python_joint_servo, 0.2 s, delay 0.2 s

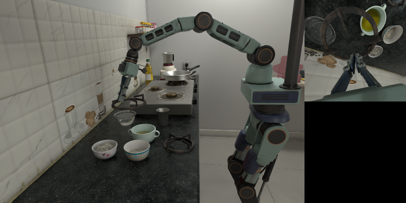R joints -12 55 9 55 6 50 -32, 735 267 210, 28 29 -92, -71 70 1, 4. Torso joints 444. Base. Camera 335 1245 501, 23 -93 -29, -97 -22 -6
arm.servo_j([-0.214, 0.952, 0.159, 0.963, 0.097, 0.872, -0.557])
arm.gripper.move(0.004)
torso.move(0.444)
base.move(0.000, 0.000, 0.000)

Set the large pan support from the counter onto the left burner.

arm.servo_j([-0.215, 0.951, 0.158, 0.961, 0.095, 0.878, -0.555])
arm.gripper.move(0.000)
base.move(0.000, -0.052, 0.000)
